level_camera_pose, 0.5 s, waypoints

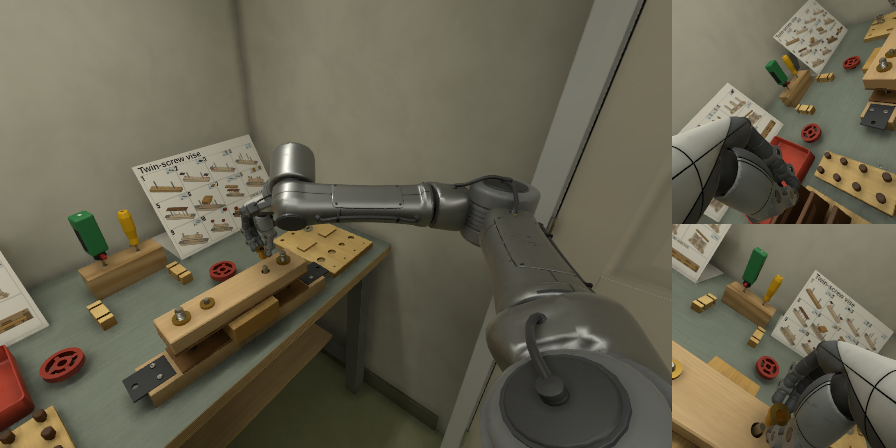R -162 418 582, 0 100 0, -72 0 69, 21, tips 15 30 134, 26 68 135, 7 68 135, -11 47 60. L -517 365 152, 0 100 0, 34 0 -94, 0, tips 18 -45 134, 26 -55 135, 6 -53 135, -11 -45 65. Base. Head -40 31. Camera 1417, 0 52 85, 100 0 0
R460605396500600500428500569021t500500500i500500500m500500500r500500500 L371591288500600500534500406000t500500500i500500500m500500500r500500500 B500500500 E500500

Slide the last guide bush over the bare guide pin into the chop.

R459609396500600501427499568007t496511497i499497499m500493497r500499500 Lt500497499i499502499
